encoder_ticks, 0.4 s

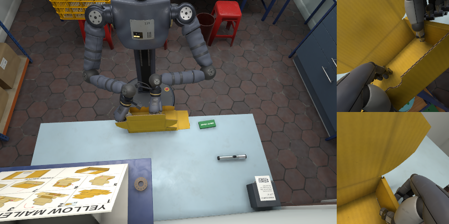R joints 30 19 -47 107 0 -106 99, 518 -121 24, 12 19 -97, 62 -78 -8, 2, tips 26 28 122, 18 45 123, 6 46 63, -10 43 56, -22 42 51. L joints 47 28 -81 115 11 -86 74, 463 35 13, 8 4 -100, -99 13 -7, 96, tips 15 16 120, 21 -106 124, 4 -103 126, -13 -107 122, -28 -104 102. Torso joints 690. Base. Camera 985 15 1071, -45 9 -89, 9 99 6
2384,2265,1510,3266,2052,837,3171,2,26,28,122,18,45,123,6,46,63,-10,43,56,-22,42,51,2587,2365,1125,3361,2169,1069,2893,96,15,16,120,21,-106,124,4,-103,126,-13,-107,122,-28,-104,102,690,0,0,2048

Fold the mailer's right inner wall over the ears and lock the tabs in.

2382,2266,1514,3262,2060,849,3168,0,19,46,117,23,22,108,6,46,62,-10,43,56,-21,42,51,2577,2364,1119,3340,2164,1087,2892,96,15,16,121,21,-106,124,4,-108,125,-13,-107,122,-28,-104,102,689,0,0,2048
